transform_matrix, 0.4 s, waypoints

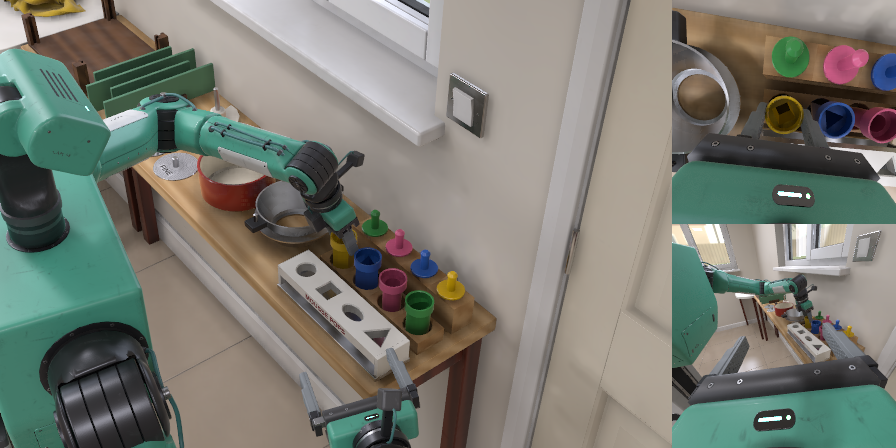R 381 -262 288, 16 98 -7, 98 -15 9, 110. L 589 199 82, 32 6 -95, 17 -99 0, 50. Camera 18 -1002 1238, 32 69 -64, 91 -42 0
right matrix: -0.080 0.984 0.159 0.381 0.084 -0.153 0.985 -0.262 0.993 0.092 -0.070 0.288; gripper: 0.110
left matrix: 0.932 0.171 0.318 0.589 0.162 -0.985 0.056 0.199 0.323 0.000 -0.946 0.082; gripper: 0.050

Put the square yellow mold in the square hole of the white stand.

right matrix: -0.080 0.984 0.159 0.381 0.084 -0.152 0.985 -0.261 0.993 0.092 -0.071 0.289
left matrix: 0.932 0.172 0.320 0.589 0.163 -0.985 0.055 0.198 0.325 0.001 -0.946 0.105; gripper: 0.048
